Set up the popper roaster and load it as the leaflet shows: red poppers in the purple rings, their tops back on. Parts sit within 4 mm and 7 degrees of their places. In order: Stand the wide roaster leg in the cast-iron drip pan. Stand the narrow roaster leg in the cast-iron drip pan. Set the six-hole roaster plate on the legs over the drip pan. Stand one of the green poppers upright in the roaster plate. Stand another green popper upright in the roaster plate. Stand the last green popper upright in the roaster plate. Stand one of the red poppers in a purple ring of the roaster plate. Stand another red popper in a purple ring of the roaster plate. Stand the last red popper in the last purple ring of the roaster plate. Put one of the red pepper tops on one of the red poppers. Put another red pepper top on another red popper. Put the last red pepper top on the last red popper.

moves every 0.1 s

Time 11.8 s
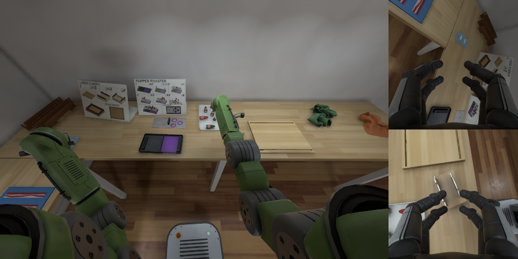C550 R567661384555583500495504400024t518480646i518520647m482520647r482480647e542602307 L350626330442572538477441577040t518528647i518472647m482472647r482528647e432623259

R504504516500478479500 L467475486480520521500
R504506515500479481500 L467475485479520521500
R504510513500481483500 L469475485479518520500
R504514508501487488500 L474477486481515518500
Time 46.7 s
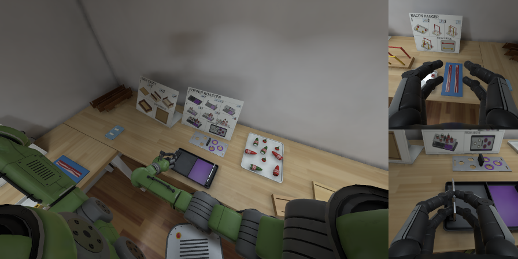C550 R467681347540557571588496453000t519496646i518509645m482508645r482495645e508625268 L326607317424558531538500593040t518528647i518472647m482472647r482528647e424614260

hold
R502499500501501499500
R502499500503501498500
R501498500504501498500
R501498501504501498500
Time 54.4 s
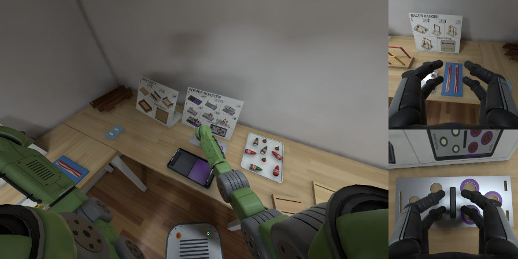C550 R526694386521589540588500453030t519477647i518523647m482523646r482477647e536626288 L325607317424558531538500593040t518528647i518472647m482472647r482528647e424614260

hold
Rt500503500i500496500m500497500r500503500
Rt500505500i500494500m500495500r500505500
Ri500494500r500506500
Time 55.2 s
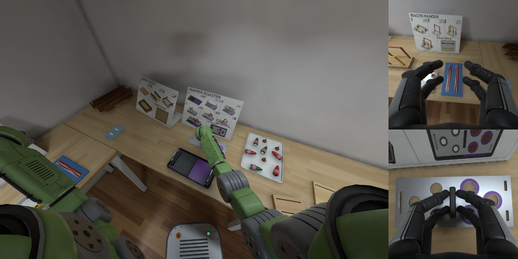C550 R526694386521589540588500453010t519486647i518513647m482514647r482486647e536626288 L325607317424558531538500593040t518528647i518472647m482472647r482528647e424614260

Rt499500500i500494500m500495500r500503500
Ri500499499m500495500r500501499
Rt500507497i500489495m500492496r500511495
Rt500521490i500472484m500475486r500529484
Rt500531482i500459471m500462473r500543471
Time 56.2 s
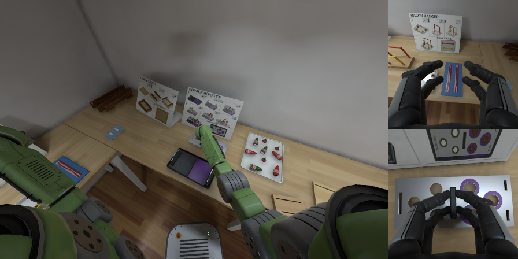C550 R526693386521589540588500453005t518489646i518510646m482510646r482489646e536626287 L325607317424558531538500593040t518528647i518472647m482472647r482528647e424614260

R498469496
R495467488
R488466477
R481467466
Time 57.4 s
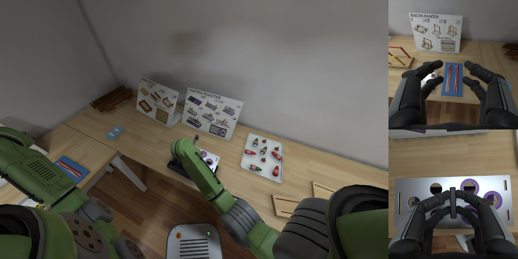C550 R500668344520589541589501454005t518489646i518510646m482510646r482489646e537624261 L325608317424558531538500593040t518528647i518472647m482472647r482528647e424616260

R488515478
R495516490
R499511497
hold
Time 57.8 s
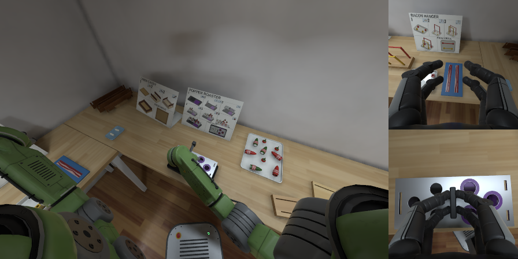C550 R498673340521589540589500454005t518489646i518510646m482510646r482489646e537626258 L325608318424558531538500593040t518528647i518472647m482472647r482528647e424616260

hold
R501498498
hold
hold
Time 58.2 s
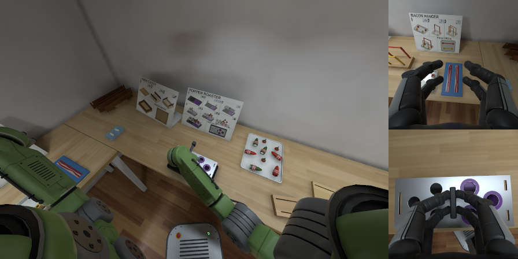C550 R498673340520589540589500454005t518489646i518510646m482510646r482489646e537626258 L325608317424558531538500593040t518528647i518472647m482472647r482528647e424616260

R501499499
R500502499500501499500t501531480i499455466m499458468r499543468
R500504499
R500505499501501499500
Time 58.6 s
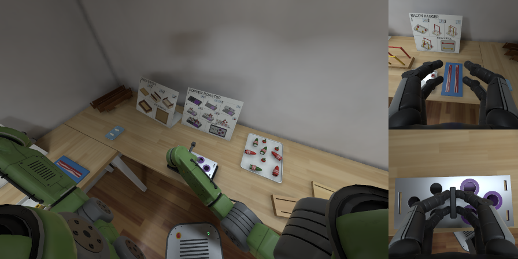C550 R498675340522589540588499453005t519489646i518510646m482510646r482489646e537626258 L325608317424558531538500593040t518528647i518472647m482472647r482528647e424616260

R501505499
R501504499
R501504499
R501504499
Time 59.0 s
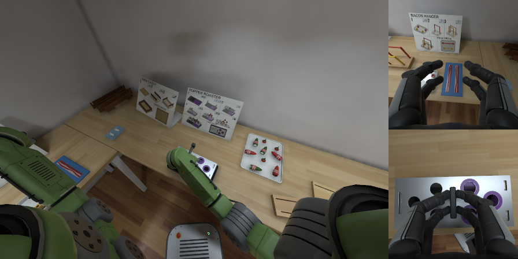C550 R498677340522589541588499453005t519489646i518510646m482510646r482489646e537627258 L325608317424558531538500593040t518528647i518472647m482472647r482528647e424616260

R501505499
R500505499
R501505498
R501503498
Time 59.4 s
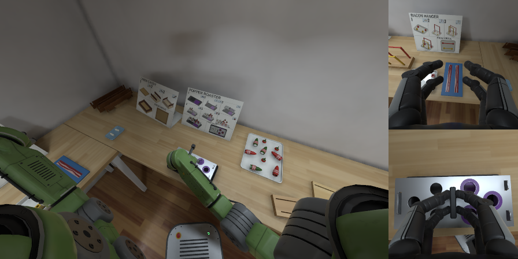C550 R498680340522589541588499453005t519489646i518510646m482510646r482489646e537628258 L325608317424558531538500593040t518528647i518472647m482472647r482528647e424616260

hold
R501500499
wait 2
Rt500521489i499468481m499470482r499531483
Rt500505498i500491497m500492497r500508497
Rt500499500i500501500m500501500r500499500
R501501499t500499500i500501500m500501500
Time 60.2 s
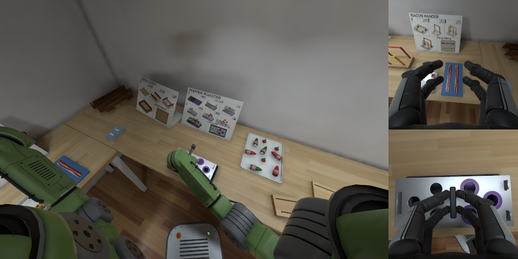C550 R498680340522589541588499453008t519488646i518512647m482512646r482488647e537628259 L325608318424558531538500593040t518528647i518472647m482472647r482528647e424616260

Rt500499500i500501500m500501500r500499500
Rt500498500i500501500m500501500r500499500
Rt500493500i500508499m500506500r500492500
Rt500487500i500515499m500514500r500485500
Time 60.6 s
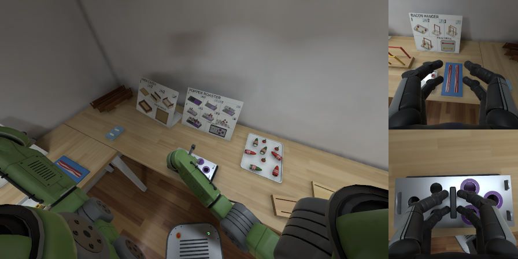C550 R497680340522589541588499453019t519482646i518517647m482516646r482484646e537628259 L325608318424558531538500593040t518528647i518472647m482472647r482528647e424616260

Rt500487501i500515500m500519500r500480500
Rt500492500i500509500m500518500r500482500
Rm500513500r500486500
hold
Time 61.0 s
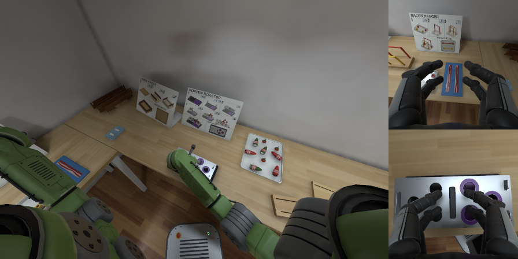C550 R498680340522589541588499453041t519472646i518529647m482535646r482466646e537629259 L325608318424558531538500593040t518528647i518472647m482472647r482528647e424616260

Rm500500501r500496500
Rm500494500r500499500
Rm500492500r500502501
R501500500500500500500m500492500r500506501
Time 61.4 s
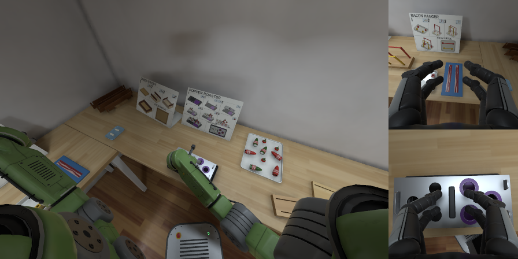C550 R497680340522589541588499453041t519472646i518529647m482531646r482464646e537628259 L325608318424558531538500593040t518528647i518472647m482472647r482528647e424616260

Rm500494500r500507501e499506501
R502498500m500494500r500508500e499509501 Le501498500
R502488499m500498500r500506500e498506502
R502477500r500506500e498497502
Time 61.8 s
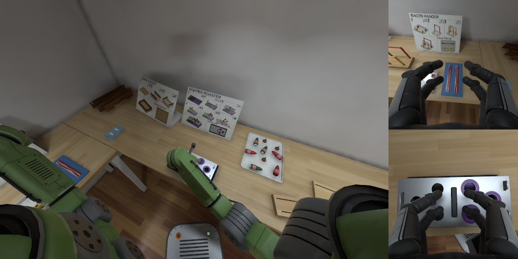C550 R498677340522589540588499453041t519472646i518529647m482526646r482471647e537629259 L326606318424558531538500593040t518528647i518472647m482472647r482528647e424614260

R505471500m500502500r500502500e499494502
R513471502501501499500r500499500
R529479505503502498500
R544487508504503496500
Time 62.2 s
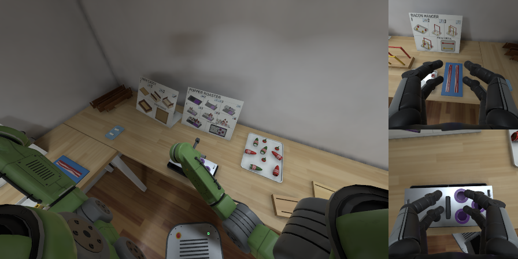C550 R506666342524587542588499452041t519472646i518529647m482528646r482472647e539628258 L326607318424558531538500593040t518528647i518472647m482472647r482528647e425614260

R554492511505504496500
R558493512506504495500
R560495512507504495500
R561495512507504495500
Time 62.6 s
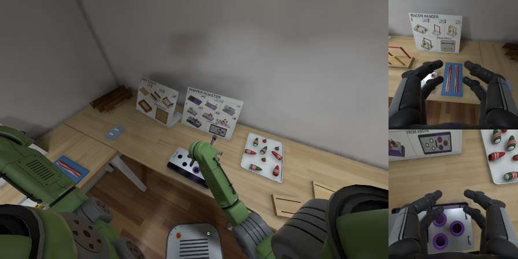C550 R526664346531583547585498448041t519472646i518529647m482528646r482472647e545629252 L325607318424558531538500593040t518528647i518472647m482472647r482528647e424614260

R561494512507504495500
R560494512506504495500
R560494512506504495500
R560494513507504495500
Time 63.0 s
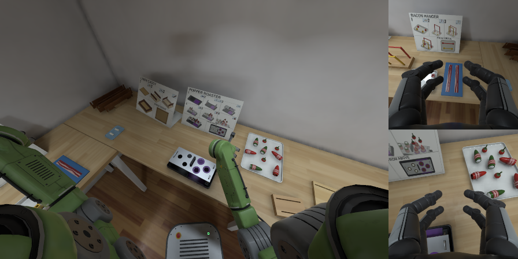C550 R553661352539576552582498443041t519472646i518529647m482528646r482472647e549631247 L325607318424558531538500593040t518528647i518472647m482472647r482528647e424614260

R560494513507504495500
R561495513507504495500
R561494512507504495500
R560494512507504495500
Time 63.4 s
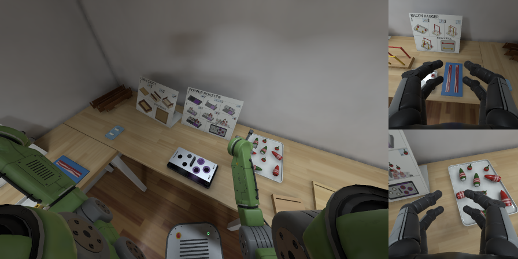C550 R578659358546568556578498438041t519472646i518529647m482528646r482472647e549633247 L325607318424558531538500593040t518528647i518472647m482472647r482528647e424614260

R560494512507504495500
R560495513507504495500
R561494513506504495500
R559494513506504495500
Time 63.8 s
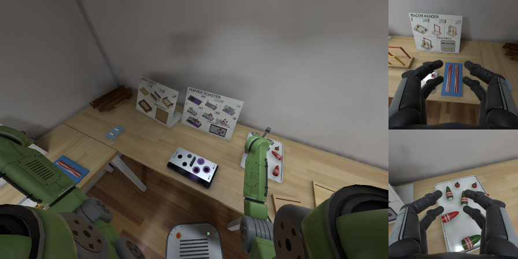C550 R603656364553561559575499434041t519472646i518529647m482528646r482472647e551634252 L325607318424558531538500593040t518528647i518472647m482472647r482528647e424614260

R554495511506504495500
R545496509506503496500
R534496507504502497500
R523497504503501498500
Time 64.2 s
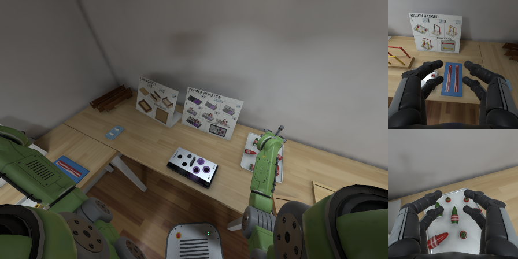C550 R620655367558554560572499431041t519472646i518529647m482528646r482472647e554635258 L325607317424557531538500593040t518528647i518472647m482472647r482528647e424614260

R512498502
hold
hold
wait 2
R500500499 L501500499
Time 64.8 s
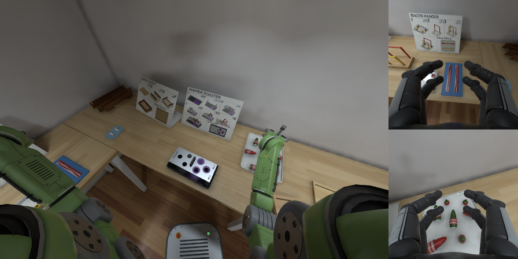C550 R621655368559553561572500431041t519472646i518529647m482528646r482472647e555635259 L325607318424557531538500593040t518528647i518472647m482472647r482528647e424614260

R500505499e500503500 L501505499e499507501
R501514499e500511500 L501513499e499515501
R501522499e500519500 L500521499e500521500
R500525499e500522500 L500524499e501523499
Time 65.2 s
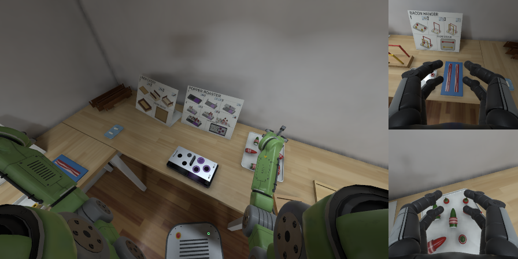C550 R621656368559553561572500431041t519472646i518529647m482528646r482472647e555634259 L325608318424558531538500593040t518528647i518472647m482472647r482528647e424615260

R500524499e500522500 L500524499e501523499
R500522499e500521500 L501521498e500522500
R501519499e500521501 L501518498e500520501
R501513499e500519501 L501513499e498517502
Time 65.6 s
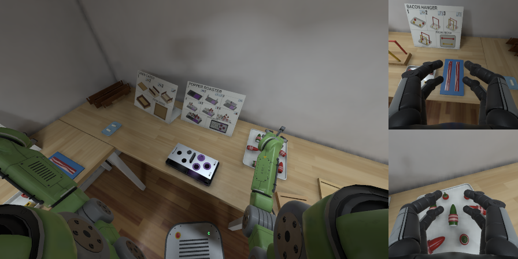C550 R621656368559553561572500431041t519472646i518529647m482528646r482472647e555635259 L325608317424557531538500593040t518528647i518472647m482472647r482528647e424615260

Re500512501
hold
hold
L500500498
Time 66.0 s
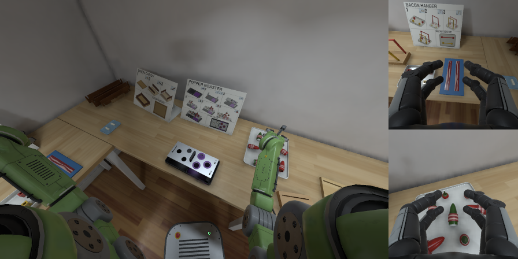C550 R621654368559553561572500431041t519472646i518529647m482528646r482472647e555634259 L325607318424557531538500593040t518528647i518472647m482472647r482528647e424615260

hold
R500503499
R500509500
R500516500
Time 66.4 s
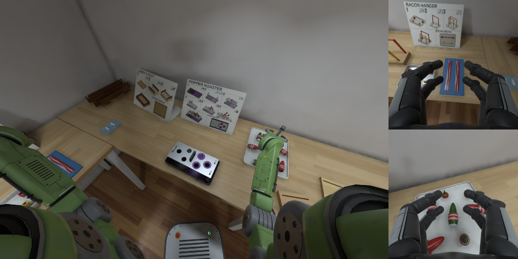C550 R621656368559553561572500431041t519472646i518529647m482528646r482472647e555635259 L325607318424557531538500593040t518528647i518472647m482472647r482528647e424615260

R500521500 L501499499
R499521499
R500517499501500500500
R500512499
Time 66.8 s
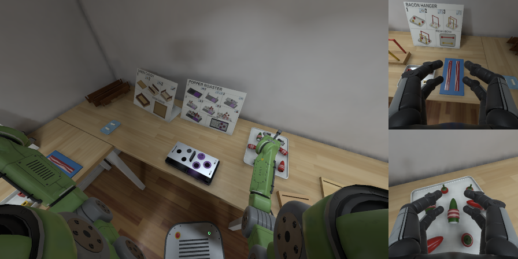C550 R621664368559553561572500431041t519472646i518529647m482528646r482472647e555636259 L325607317424557531538500593040t518528647i518472647m482472647r482528647e424615260

R500507499
R500502499
hold
hold
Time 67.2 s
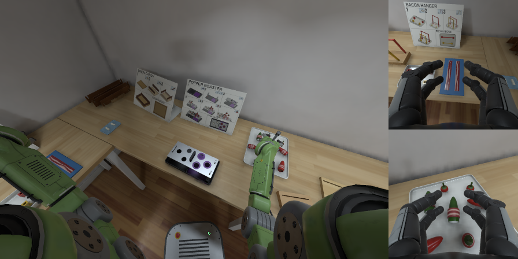C550 R621666368559553561572500431041t519472646i518529647m482528646r482472647e555637258 L325607317424557531538500593040t518528647i518472647m482472647r482528647e424615260

R500510498
R500521498
R500525498
R500521499
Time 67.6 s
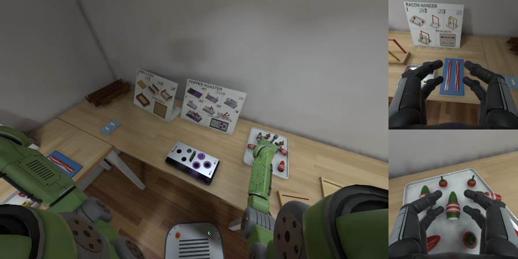C550 R621674368559553561572500431041t519472646i518529647m482528646r482472647e554638258 L325607318424557531538500593040t518528647i518472647m482472647r482528647e424615260

R500513499
hold
hold
hold
Rt500504500i500495500m500495500r500505500
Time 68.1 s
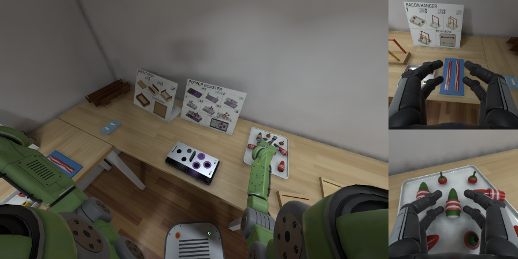C550 R621676368559553561572500431041t519472646i518529647m482528646r482472647e554639258 L325607317424557531538500593040t518528647i518472647m482472647r482528647e424615260

hold
Rt500504500i500495500m500495500r500505500
Ri500496499m500496499r500504499
Rt500513496i500481493m500481493r500520493
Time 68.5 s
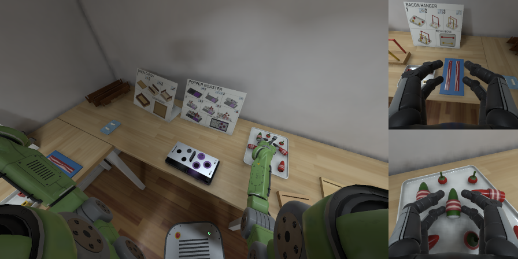C550 R621676368559553561572500431029t519477646i518522646m482523646r482477646e554639258 L325607317424557531538500593040t518528647i518472647m482472647r482528647e424615260

Rt500524490i500467484m500466484r500534484
Rt500524488i500467482m500462480r500538480
Rt500489505i500515507m500501501r500499501
R500494499i500520509m500502502
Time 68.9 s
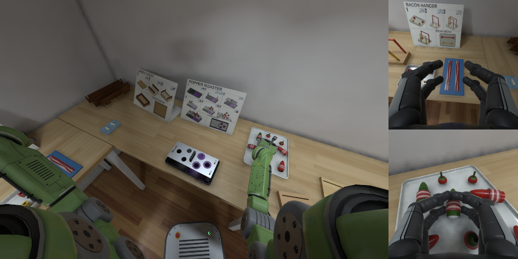C550 R621676368559553561572500431006t519486644i518508642m482522646r482478646e554639258 L325607317424557531538500593040t518528647i518472647m482472647r482528647e424615260

R500486499t500488505r500499501
R500477499
R501472499
R501470499
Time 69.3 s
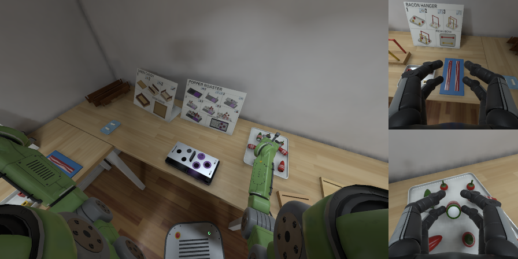C550 R621666368559553561572500431027t519478647i518522646m482524647r482477647e554637258 L325607317424557531538500593040t518528647i518472647m482472647r482528647e424615260

R501471499m500498499
R500474499499500500500r500502500
R501478500m500498499
R501486500m500498499
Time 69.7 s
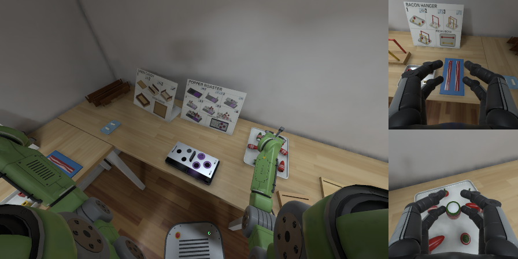C550 R621657368559553561572500431027t519478647i518522646m482523647r482477647e555635259 L325607318424557531538500593040t518528647i518472647m482472647r482528647e424615260

R501493499m500497499r500503499
hold
hold
R500500499r500503499
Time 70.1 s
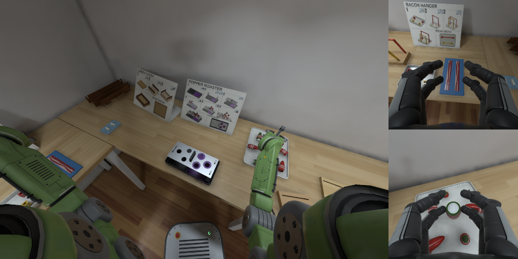C550 R621656368559553561572500431027t519478647i518522646m482523647r482477647e555635259 L325607317424557531538500593040t518528647i518472647m482472647r482528647e424615260

hold
Rm500497500
R500500499m500496500r500504499
hold
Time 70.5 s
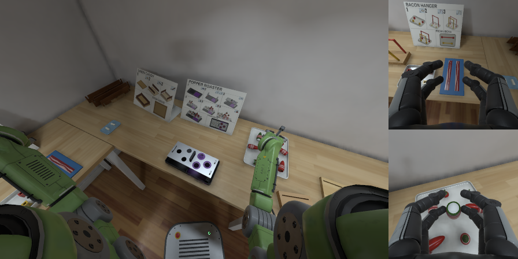C550 R621656368559553561572499431027t519478647i518522646m482523647r482477647e555635259 L325607317424557531538500593040t518528647i518472647m482472647r482528647e424615260

R500500499m500496499
hold
hold
R489498498497497503500r500504498
R475496496493494506500m500496498
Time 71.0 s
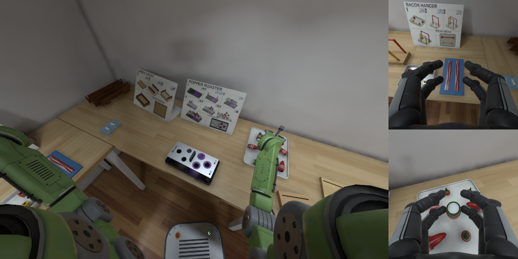C550 R619656367557555561573499432027t519478647i518522646m482523647r482477647e554634259 L325607317424557531538500593040t518528647i518472647m482472647r482528647e423615260

R460493495488491509500
R450492494485489511500m500495498r500504499
R443491494485487511500r500505499
R441492494486487511500
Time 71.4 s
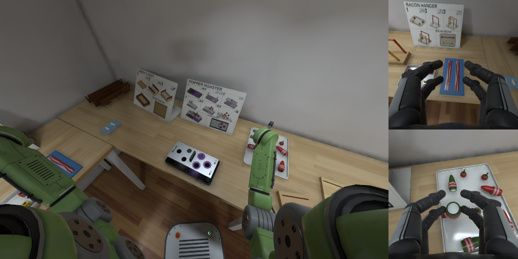C550 R596654365538574556584498445027t519478647i518522646m482522646r482477646e553630259 L325607317424557531538500593040t518528647i518472647m482472647r482528647e424615260

R441492494487487509500
R441492493488486507500m500495499
R440492493490486506500
R440492493492486505500
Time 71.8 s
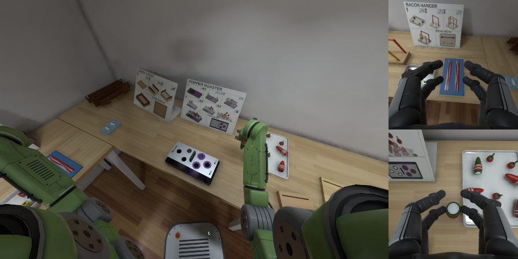C550 R571651362521585549592499462027t519478647i518522646m482522646r482477646e551626260 L325607317424557531538500593040t518528647i518472647m482472647r482528647e424615260

R440492493494486504500
R440493492496486502500r500506500
R439493492499486502500e493494494 Le500501500
R440493492502487501500
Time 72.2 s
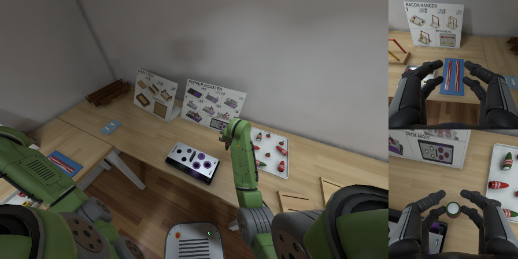C550 R546649360510587549598500480027t519478647i518522646m482522647r482478647e548624259 L325607317424557531538500593040t518528647i518472647m482472647r482528647e424615260

R440493492504486501500
R440494492505486500500r500506498
R440493492508486500500m500494499
R440493492510486501500
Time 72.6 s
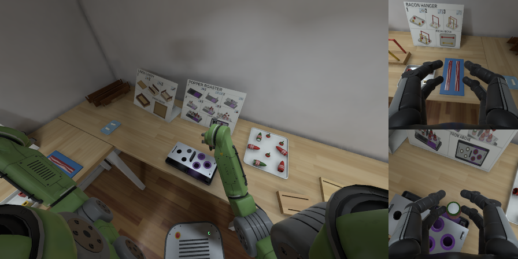C550 R524647357502583556600499497027t519478647i518522646m482523647r482478647e546625255 L325608318424557531538500593040t518528647i518472647m482472647r482528647e424615260

R441494491512486502500
R442494491514487502500
R447497492514488503500
R455500493513489503500r500505498
